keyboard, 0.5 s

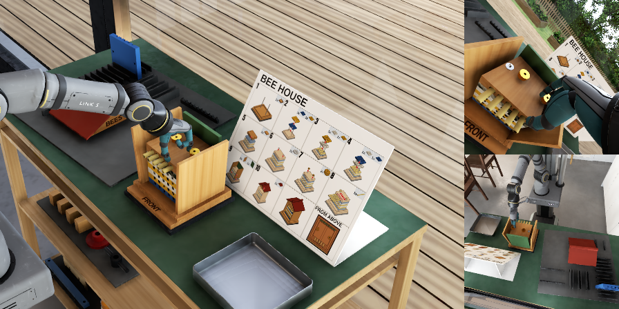R -116 956 1265, 1 100 0, 77 0 64, 31, tips 13 11 104, 14 72 106, 5 37 62. Base. Camera 1131, 0 60 80, 100 -1 0

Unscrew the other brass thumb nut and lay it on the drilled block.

> d24 s12 x3 index 0 1 1
